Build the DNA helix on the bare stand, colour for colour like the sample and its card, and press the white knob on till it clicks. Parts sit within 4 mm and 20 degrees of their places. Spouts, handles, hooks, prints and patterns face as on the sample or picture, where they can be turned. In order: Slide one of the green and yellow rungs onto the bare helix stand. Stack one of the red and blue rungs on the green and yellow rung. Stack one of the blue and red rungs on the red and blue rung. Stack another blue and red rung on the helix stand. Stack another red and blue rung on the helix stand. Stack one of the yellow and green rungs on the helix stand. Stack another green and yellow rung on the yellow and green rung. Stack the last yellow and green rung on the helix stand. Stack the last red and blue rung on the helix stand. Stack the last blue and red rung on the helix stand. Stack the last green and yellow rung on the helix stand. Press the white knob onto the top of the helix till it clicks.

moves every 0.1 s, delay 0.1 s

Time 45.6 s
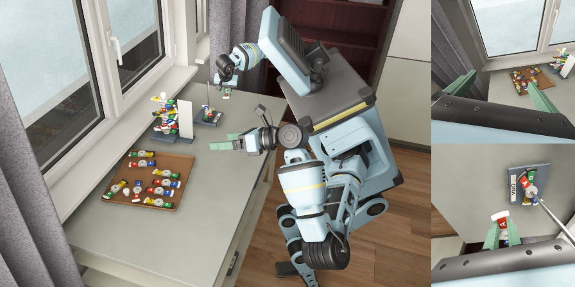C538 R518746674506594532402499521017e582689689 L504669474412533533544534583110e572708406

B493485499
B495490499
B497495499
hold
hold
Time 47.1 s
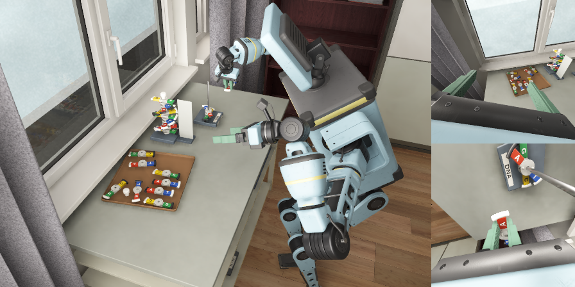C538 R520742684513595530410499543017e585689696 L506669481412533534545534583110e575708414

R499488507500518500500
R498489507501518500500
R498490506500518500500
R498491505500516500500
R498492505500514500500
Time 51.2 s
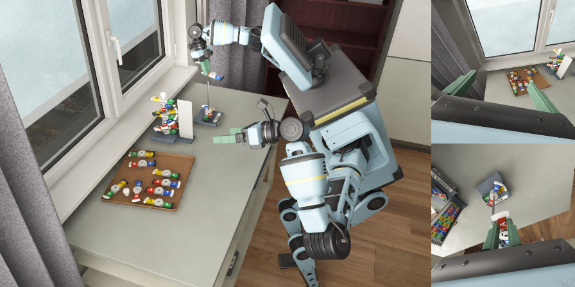C538 R492725686526595480560501580017e555678685 L506669481412533534545534583110e575707413

R486502488
R494503494
R499504499
R500507500
R500508500
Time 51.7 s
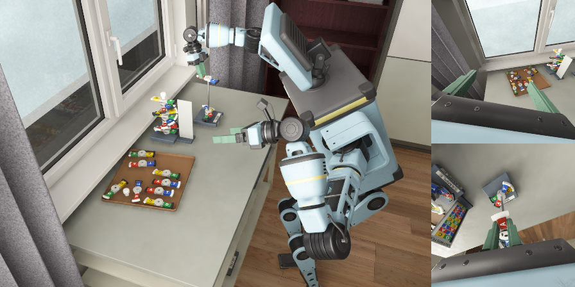C538 R487727682525595480560501580017e549678681 L506669481412533534545534583110e575707413

hold
hold
hold
R500512501
R500524500
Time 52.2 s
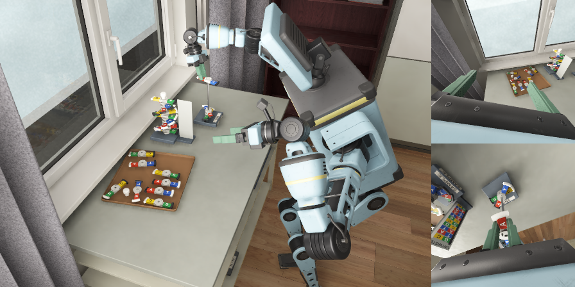C538 R487729682525595479560501580017e550679681 L506669481412533534545534583110e575707413

R499532500
R500536500
R500538501e497509500
R500537501
R499537500
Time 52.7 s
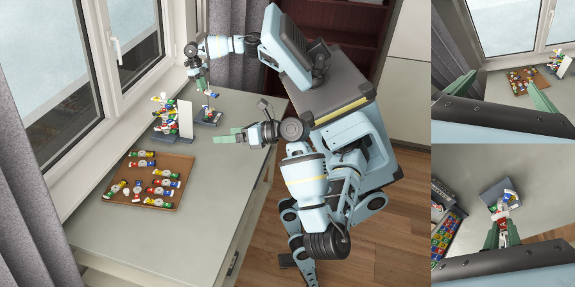C538 R487748682526594479560501580017e549684682 L506669481412533534545534583110e575707413

R499537500
R499535501
R499531501
R499522500
R499513501
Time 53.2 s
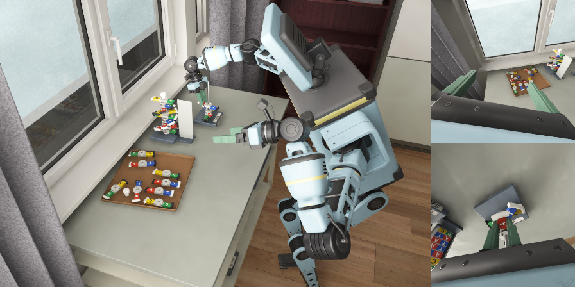C538 R487766682526594479560501580017e546692680 L506669481412533534545534583110e575707413

R499508501
R499506500
hold
hold
R499501501501500500515
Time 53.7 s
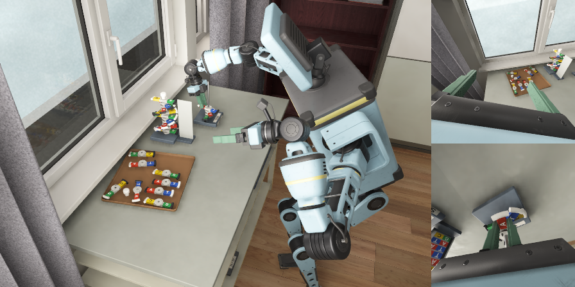C538 R487770682526594479560501580017e545694679 L506669481412533534545534583110e575707413

hold
hold
hold
hold
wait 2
R499493501
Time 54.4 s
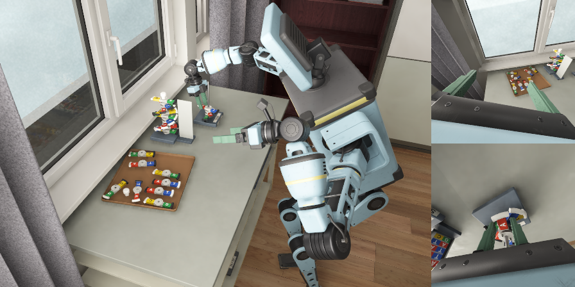C538 R487770682526595480560501580032e544694678 L506669481412533534545534583110e575707413

R497485502500500501500
R494476502501498502500
R489470500503496503500
R479472488504495505500
R474479474504495506500
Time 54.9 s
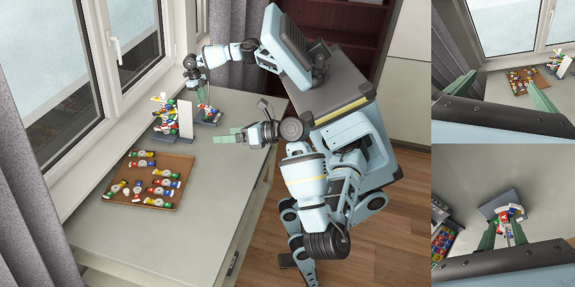C538 R484760683523596483558501582032e545690679 L506669481412533534545534583110e575707413

R483487463505494507500e499485499
R497493457505493508500
R511496455504493508500
R519498455504493508500
R524500456504494508500
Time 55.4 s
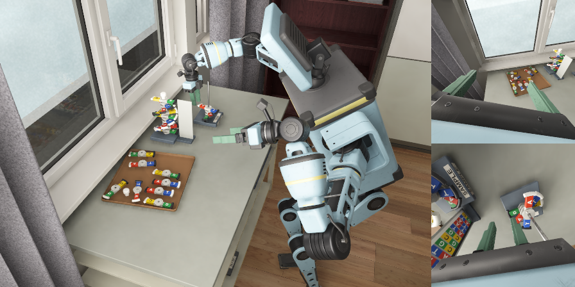C538 R479753663511599493547501588032e547683681 L506669481412533534545534583110e575707413

R527501457503494507500
R529501458502494506500
R528501458503494506500e508497504
R524502456503494507500e499496499
R519503453503493508500e491497495
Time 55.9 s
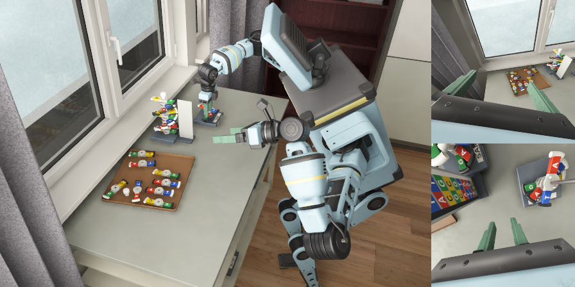C538 R495753640497600501537500593032e555682686 L506669481412533534545534583110e575707413

R506505452503492509500e477495485
R491507453503492510500e468494479
R475508459503492510500e464495473
R462508466502492510500e464498469
R455508474501493509500e470501472
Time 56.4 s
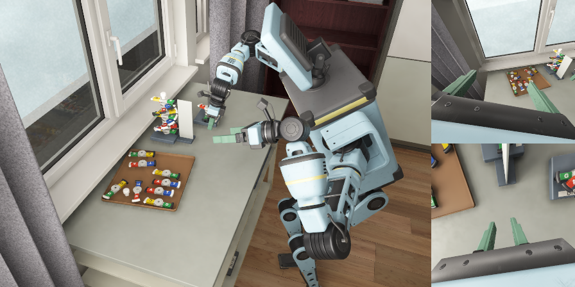C538 R495756614478597505523500597032e542680676 L506669481412533534544534583110e575707413

R451508479501494508500e473503473
R450508482501494508500e476506472
R449508482501494508500e478507472
R449507483501495508500e479508471
R449507483501495508500
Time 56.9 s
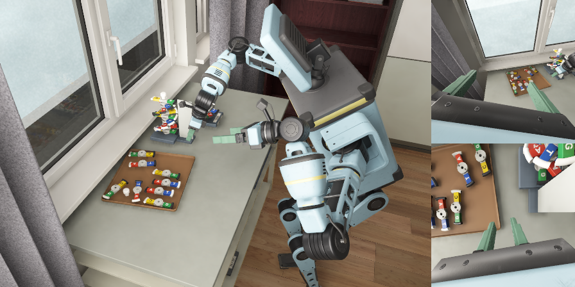C538 R469761601463593504511500599032e528682659 L506669481412533534545534583110e575708413

R450508483501494508500
R449508483500494509500
R449509483500494509500e485516468
R451510483500494508500e486516465
R458513486500495508500
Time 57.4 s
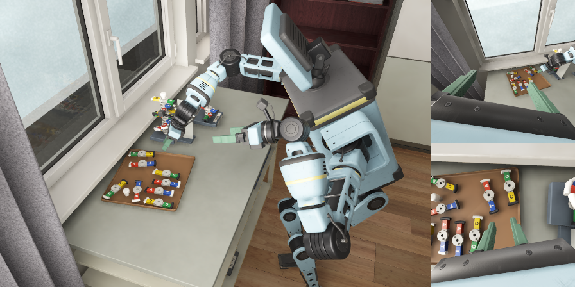C538 R441766590450586499500501600032e518689642 L506669481412533534545534583110e575707413

R466517489500496507500
R477517494500497505500
R487513498500498504500
R494508501
hold
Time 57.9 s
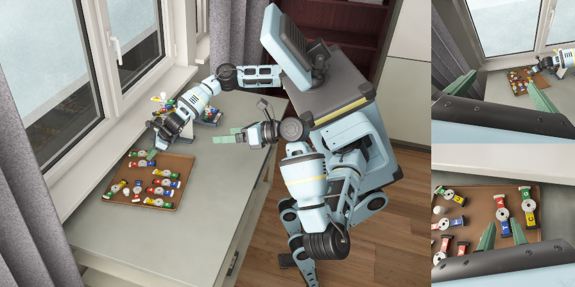C538 R426774583441581495493501600032e515699629 L506669481412533534545534583110e575707413

hold
hold
hold
R501506500
R501512499
R501516499
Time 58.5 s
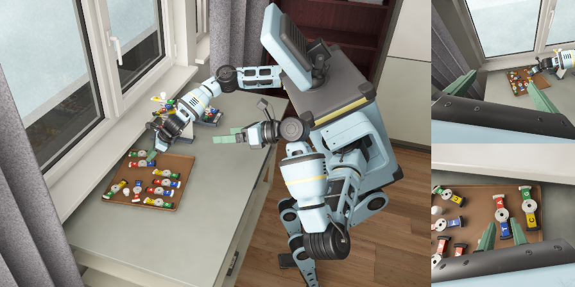C538 R426776584441580495493501600032e515700628 L506669481412533534545534583110e575707413

R500517500
R500514501
R500508500
R500504500
R500503499
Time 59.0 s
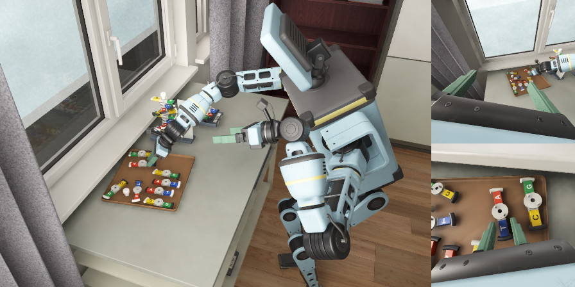C538 R426783584440580495493501600032e516705626 L506669481412533534545534583110e575707413

hold
R500500500
R500499501500500500468
hold
hold
